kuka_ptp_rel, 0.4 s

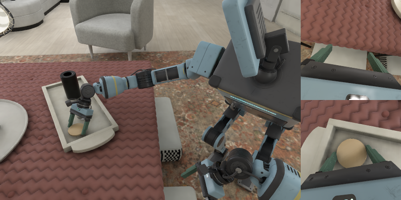R joints 81 59 -13 52 77 -64 -41, 660 -671 30, 57 9 -81, 18 -98 1, 88. L joints 121 24 -81 109 53 -64 37, 615 -37 123, 43 -48 -76, -76 -65 -1, 110. Torso joints 26. Camera 954 91 781, -60 -52 -61, -65 76 0

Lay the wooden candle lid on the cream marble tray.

R: PTP_REL {A1 -0.06, A2 0.02, A3 0.05, A4 0.03, A5 0.06, A6 0.01, A7 0.00}
R: GRIP(100.4)
